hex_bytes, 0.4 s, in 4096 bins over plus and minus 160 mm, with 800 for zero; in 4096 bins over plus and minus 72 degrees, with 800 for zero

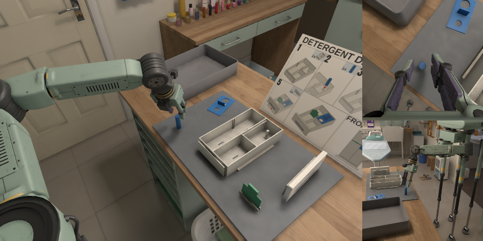R -61 531 592, 14 91 39, 94 0 -34, 36. Camera 1429, -6 70 71, 100 8 0

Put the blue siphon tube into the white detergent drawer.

79D80193A800800800B3A
